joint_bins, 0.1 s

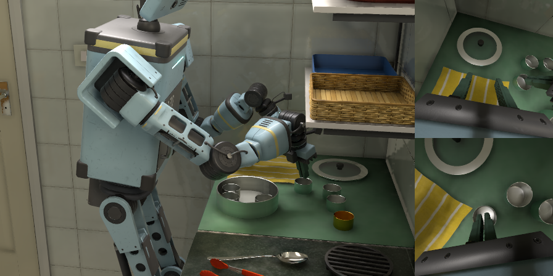R joints 56 -4 -53 71 33 -84 5, 512 77 65, 24 24 -94, 73 -68 1, 5. L joints 19 13 -12 124 5 -93 16, 467 235 127, 65 0 -76, -1 -100 -1, 50. Torso joints 515. Base. Camera 448 -1651 811, -14 93 -34, 99 15 0

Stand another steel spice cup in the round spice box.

127 128 128 126 127 130 127 17 128 128 128 128 128 128 128 117 128 128 128 128
